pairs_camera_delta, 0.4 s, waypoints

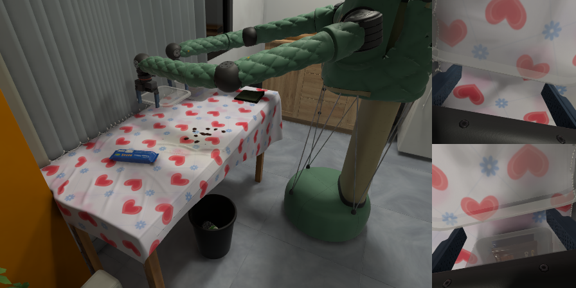R -222 -337 1577, 4 81 58, -86 -27 43, 110. L -352 -213 1393, 0 86 50, 86 26 -44, 110. Base. Camera 1430, -3 -84 -54

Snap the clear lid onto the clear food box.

R: position x=+46 y=-72 z=+45 rotation rx=-0.7 ry=+0.2 rz=-0.3 | L: position x=+48 y=-77 z=+52 rotation rx=+0.8 ry=+0.5 rz=-0.1 | base forward=+0 left=+0 turn_left=+0.0
